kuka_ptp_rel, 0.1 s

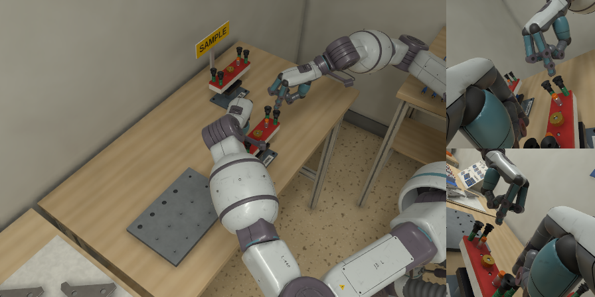R joints 116 30 -64 118 63 -56 31, 673 167 210, 23 38 -90, 46 77 44, 0, tips 29 54 100, 26 60 154, 9 55 93. L joints -14 100 62 110 133 -47 -39, 682 326 218, 23 -32 -92, -50 77 -40, 0, tips 30 -54 100, 26 -60 154, 8 -54 93. Torso joints 283. Camera 92 997 1123, 47 -47 -75, -71 -71 0

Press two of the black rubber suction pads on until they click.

R: PTP_REL {A1 -0.09, A2 0.06, A3 0.02, A4 0.05, A5 -0.11, A6 0.12, A7 -0.02}
L: PTP_REL {A1 0.05, A2 -1.16, A3 -0.22, A4 0.55, A5 -0.63, A6 1.09, A7 0.64}
